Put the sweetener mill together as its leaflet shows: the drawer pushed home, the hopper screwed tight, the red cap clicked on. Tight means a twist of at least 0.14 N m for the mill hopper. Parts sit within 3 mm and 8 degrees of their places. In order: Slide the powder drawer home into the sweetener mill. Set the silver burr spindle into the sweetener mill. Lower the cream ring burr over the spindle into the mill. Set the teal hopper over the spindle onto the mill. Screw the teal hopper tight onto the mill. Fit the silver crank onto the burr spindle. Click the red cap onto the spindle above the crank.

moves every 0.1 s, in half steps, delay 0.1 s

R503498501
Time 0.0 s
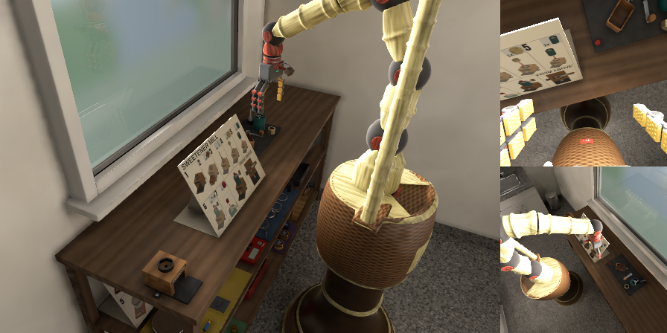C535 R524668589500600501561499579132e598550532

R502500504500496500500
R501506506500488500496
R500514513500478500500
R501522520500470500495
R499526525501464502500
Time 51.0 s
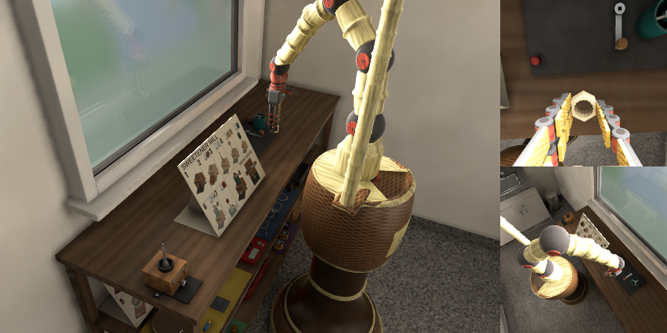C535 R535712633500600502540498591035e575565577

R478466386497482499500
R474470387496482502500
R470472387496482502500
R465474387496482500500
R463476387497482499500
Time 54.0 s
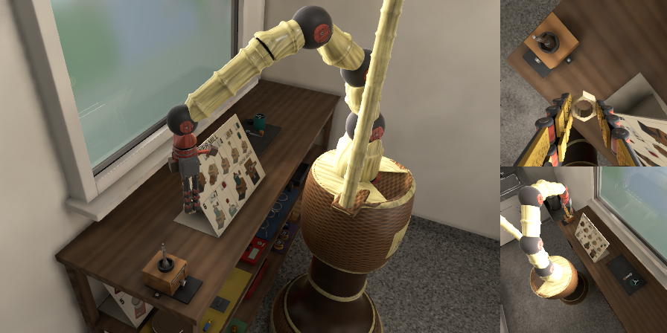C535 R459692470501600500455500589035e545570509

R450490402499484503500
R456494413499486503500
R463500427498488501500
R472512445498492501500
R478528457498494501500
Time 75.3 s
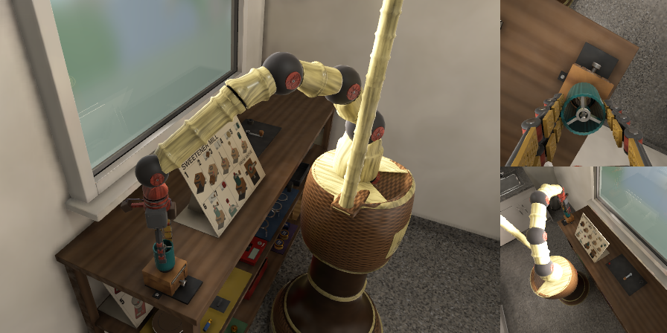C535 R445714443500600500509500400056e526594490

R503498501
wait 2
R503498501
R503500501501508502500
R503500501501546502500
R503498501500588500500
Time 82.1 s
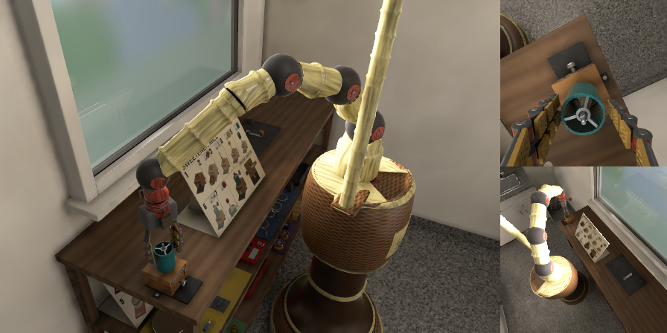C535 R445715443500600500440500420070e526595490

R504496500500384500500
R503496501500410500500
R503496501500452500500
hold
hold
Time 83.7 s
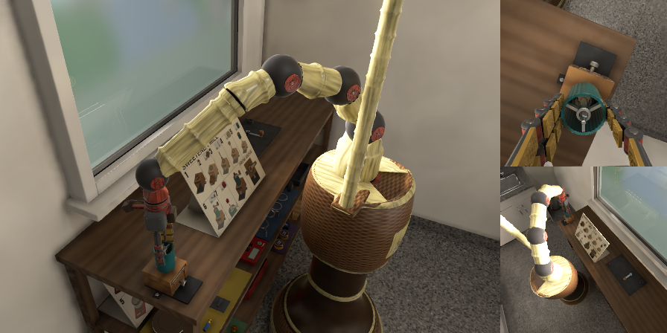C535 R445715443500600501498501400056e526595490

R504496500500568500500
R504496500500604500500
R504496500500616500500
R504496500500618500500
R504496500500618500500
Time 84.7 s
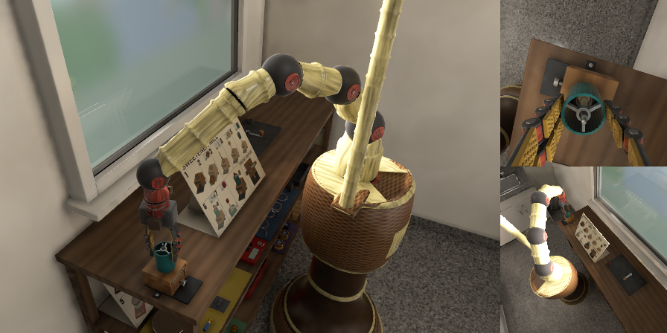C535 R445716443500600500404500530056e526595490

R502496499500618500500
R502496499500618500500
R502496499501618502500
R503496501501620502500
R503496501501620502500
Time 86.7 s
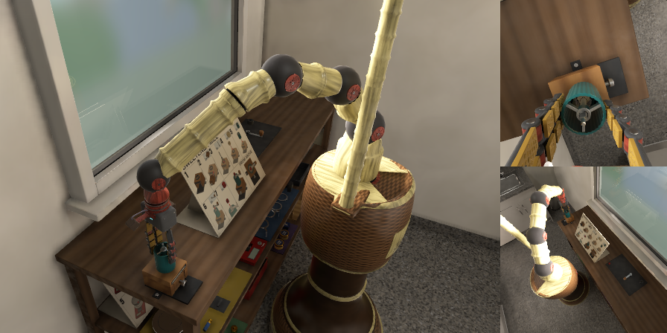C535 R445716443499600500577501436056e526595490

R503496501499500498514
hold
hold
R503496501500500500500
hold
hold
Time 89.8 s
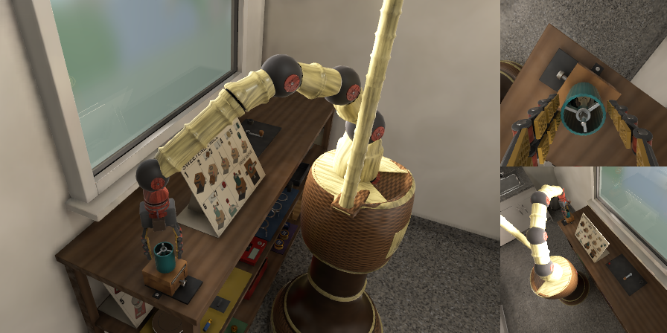C535 R445716443500600500405500468070e525595490

R503496501501384502500
R504496498500384500500
R504496500500384500500
R503496501500408500500
R503496501498450501500
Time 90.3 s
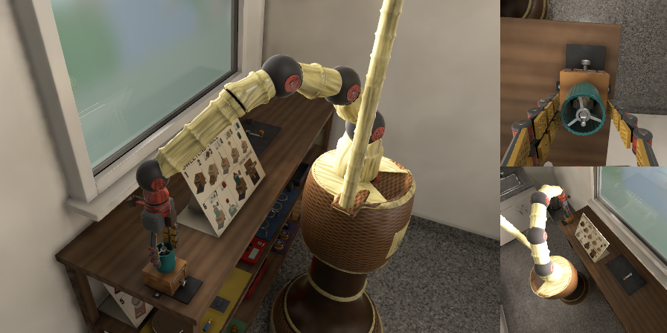C535 R445716443500600501483501401070e526595490

hold
hold
R503496501500502500477
hold
hold
hold
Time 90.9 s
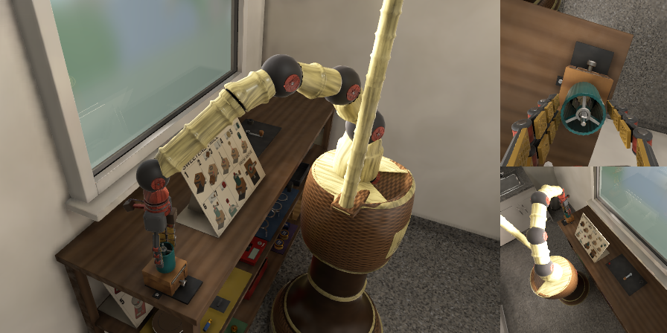C535 R445716443500600500489500401070e526595490

hold
hold
hold
hold
hold
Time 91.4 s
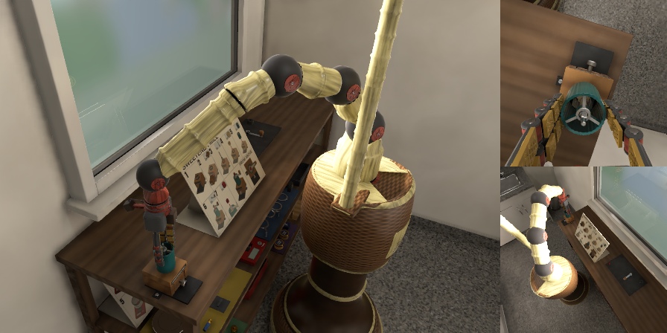C535 R445716443500600500489500401056e526595490

hold
R504496500500524500500
R504496500500568500500
R504496500500602500500
R504496500500614500500
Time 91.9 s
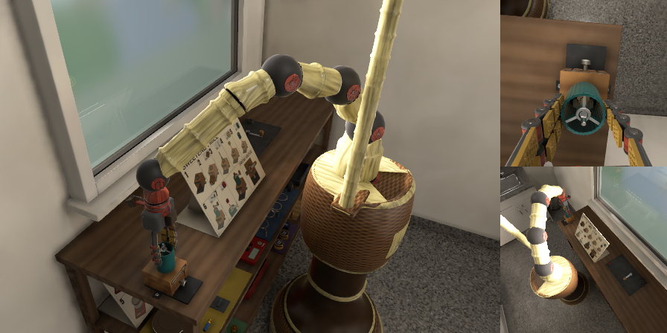C535 R445716443500600500461500408056e526595490

R504496500502616499500
R504496500502618499500
R504496500500618500500
R504496500499616498500
R504496500499616498500
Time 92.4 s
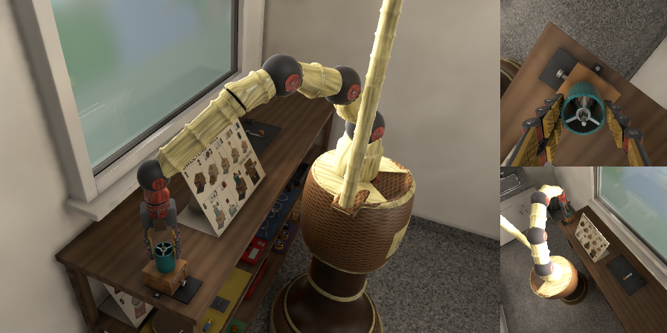C535 R445716443499600501400499495056e526595490

R504496498500616500500
R504496498500616500500
R502496499500616500500
R502496499500618500500
R502496499500618500500
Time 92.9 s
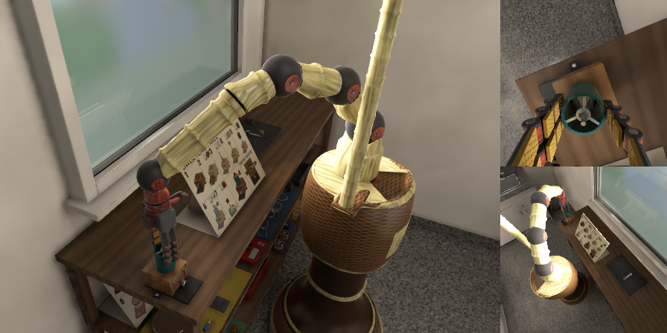C535 R445716443500600501444499583056e526596490

R502496499498616501500
R502496499498616501500
R502496499501616502500
R502496499500618500500
R502496499500618500500
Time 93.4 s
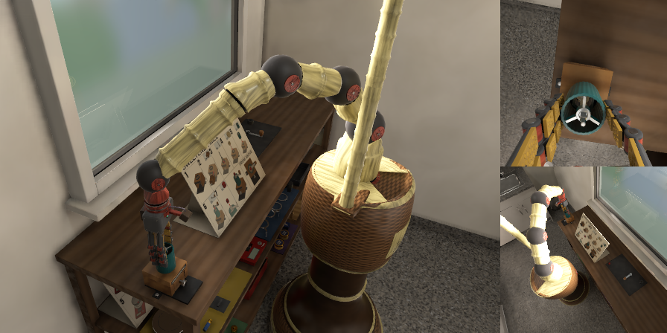C535 R445716443500600500531500595056e525596490

R503496501501616502500
R501496502501616502500
R501496502500616500500
R501496502500618500500
R503496501500616500500
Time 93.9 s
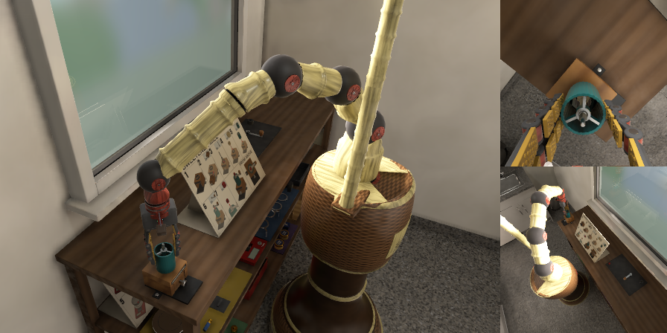C535 R445717443500600500597500523056e526595490

R503496501502616499500
R503496501502618499500
R503496501500594500500
R504496503499552498500
hold
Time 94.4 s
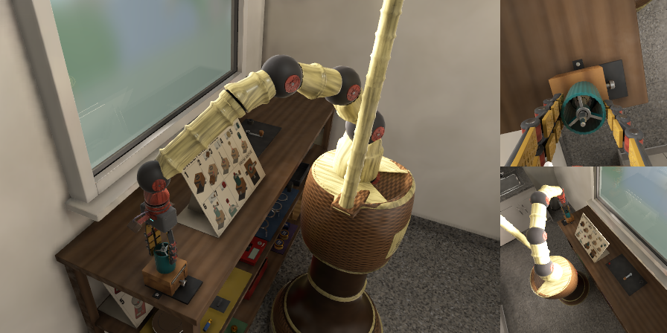C535 R445717443500600500578500437057e526595490

R503496501500504500500
hold
R503496501500502500514
hold
hold
hold
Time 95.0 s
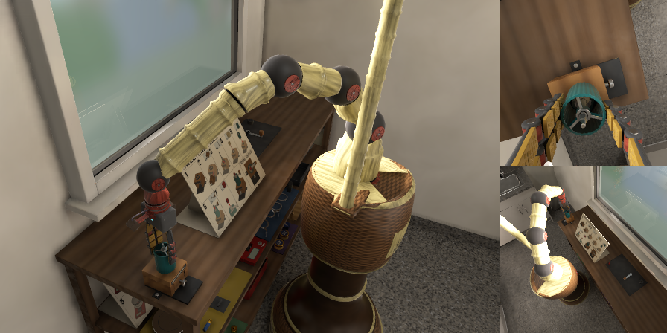C535 R445717443500600500577500436056e525596490

hold
hold
hold
hold
R503476501
R504452503
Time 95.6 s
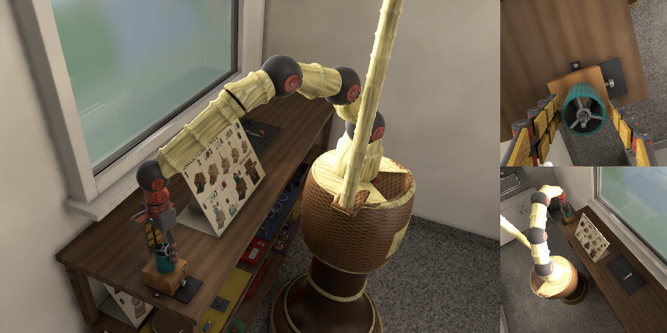C535 R445717443500600500577500436070e525596490

R508420507500502500500
R519410520500504500497
R535422547500508500500
R554450576500512500496
R567476592502514499500
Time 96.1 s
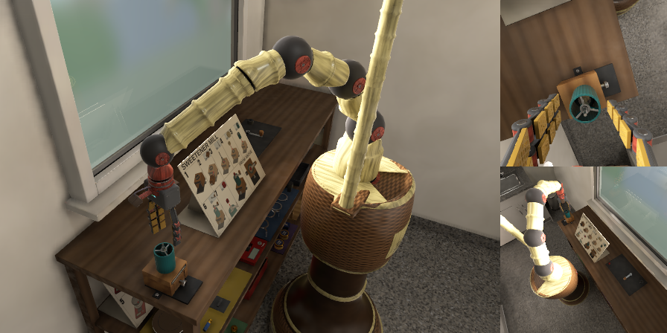C535 R451699452499600500573500432069e535581498

R570488594502516499495
R570496594502516499500
R570498594502516499500
R569498597502516499500
R571498596501516497496
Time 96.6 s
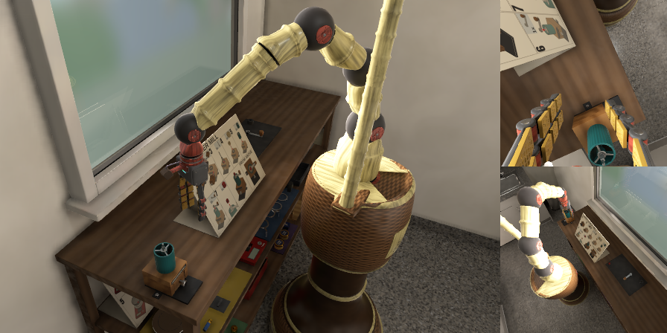C535 R466698473499600500564500423064e546570508

R571498596501516497500
R569496597502516499497
R569496597502516499500
R568496595502516499500
R570498594504516498500
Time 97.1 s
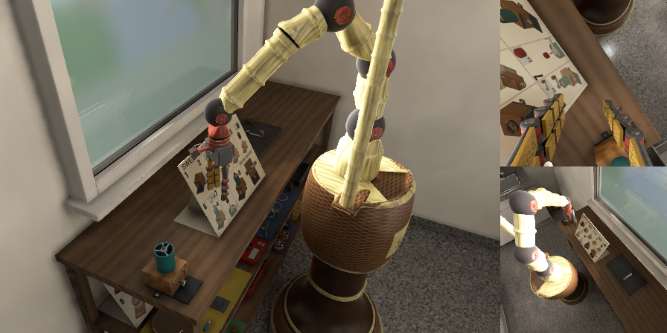C535 R483698498499600499552500415058e560561521

R570498594504516498496
R568496595502516499500
R569496597502516499497
R569496597502516499500
R568498595502516499500
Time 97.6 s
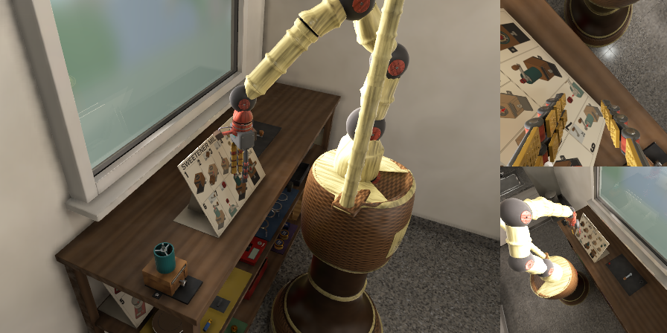C535 R500698522499600499540500408052e574556531

R568498595502516499500
R567498596504516498496
R562498601504516498500
R559500603504518498500
R553502605502518499500
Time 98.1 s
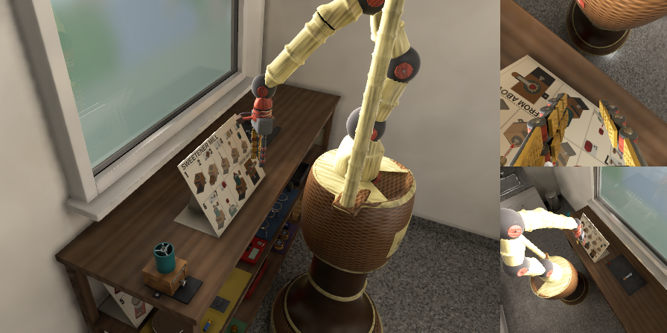C535 R518698549500600499525499403048e590553537

R548506608502518499497
R541508612504518498500
R535510613504518498500
R525510615504518500500
R518512616504518500500
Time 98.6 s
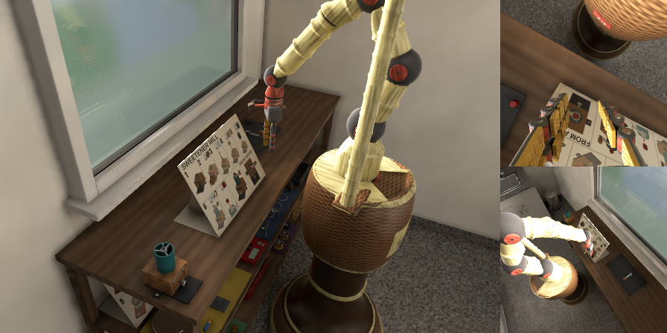C535 R527700573500600498511499401045e590553541

R510516618504518498500
R503518617504518498497
R494520617504518498497
R489520615504516500500
R482522615504516500500
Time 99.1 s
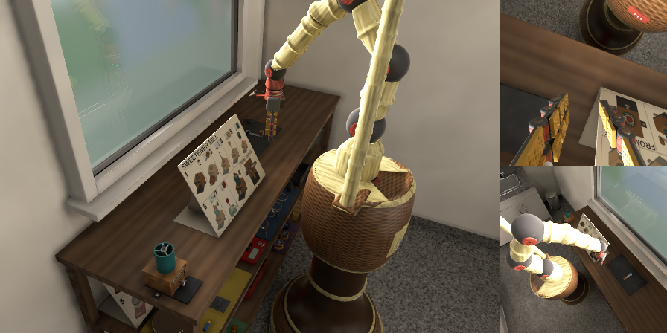C535 R528705602500600499495499400045e581557555

R476524613503518501500
R469526612503518501500
R465526612503516501500
R462526611504516500500
R461526609503516501500
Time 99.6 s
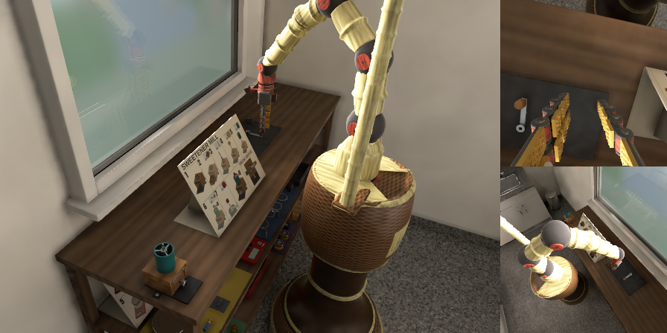C535 R521712630500600499480499402042e570566574

R460528608503516501500
R460526608503516501500
R462526602503516501500
R464524597503514501500
R469524585503512501500
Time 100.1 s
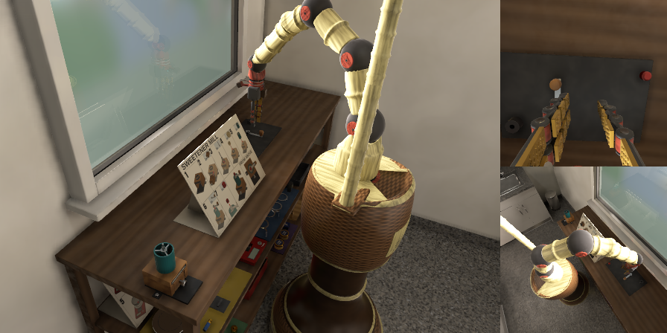C535 R511720656500600499466499406042e560579592

R473522574503510501500
R477528556503508501500
R481534543503506501500
R490540525503504501500
R496538513
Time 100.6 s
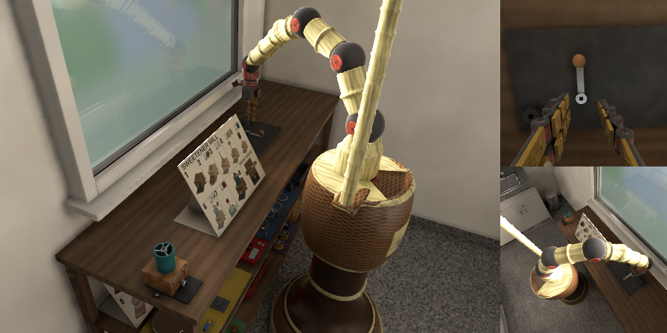C535 R505729673501600499459500409042e554594606

R499528503
R499516498
hold
hold
hold
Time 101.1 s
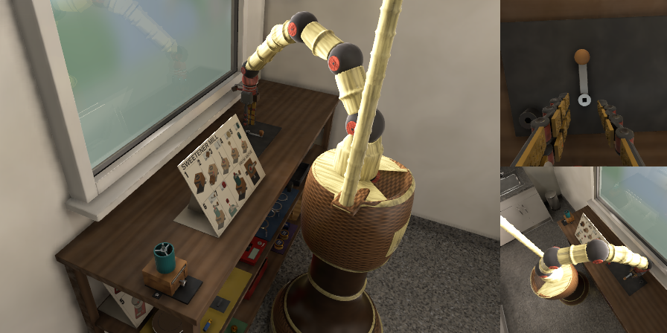C535 R505734673500600500459500409042e553597607

hold
hold
hold
R500498496
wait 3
R501506497
R501518497
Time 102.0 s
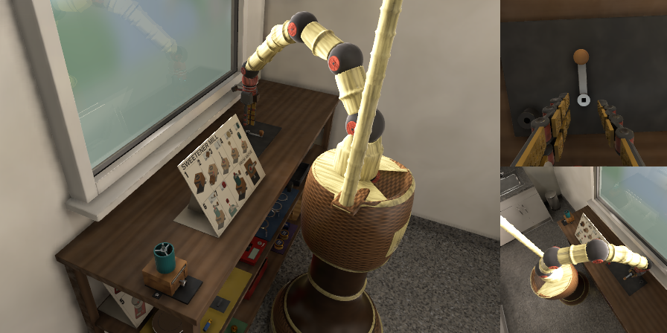C535 R505734673500600500459500409042e553597607

R501532497
R499534498
R501530497
R501522497
hold
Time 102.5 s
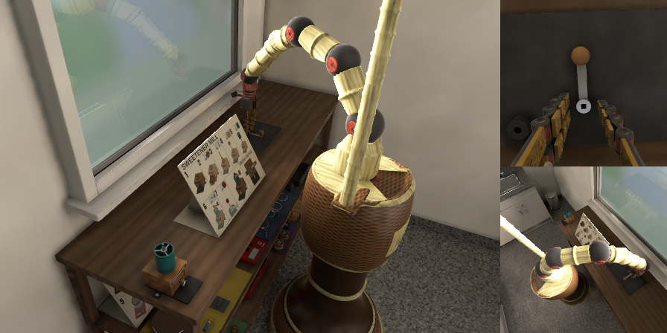C535 R505743673500600500459500409042e551602609

hold
hold
R501496497500500500470
hold
hold
hold
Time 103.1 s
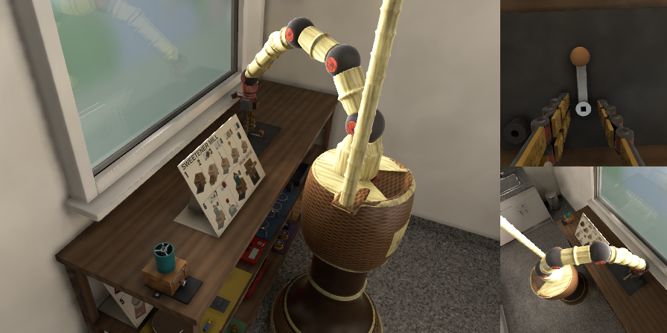C535 R505743673500600500459500409042e551603609

hold
hold
hold
hold
hold
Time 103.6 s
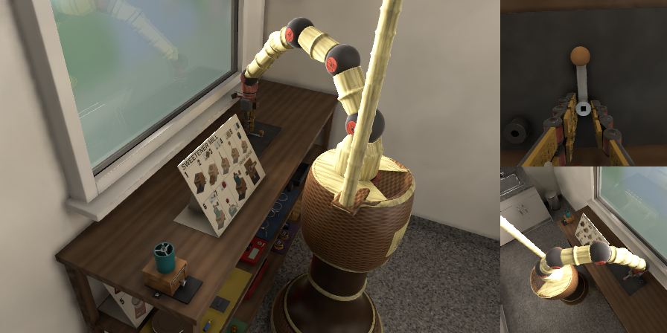C535 R505743673500600500459500409020e551603609

hold
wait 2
R501486497
R501472497
R501456497
R503452496
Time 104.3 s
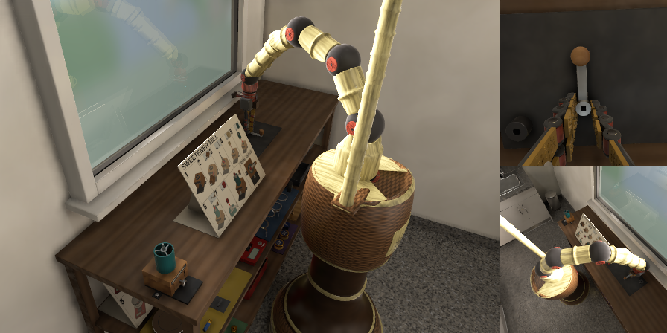C535 R505740673500600500459500409020e552600608

R501456497
R502468499
R499482498
hold
R501496497
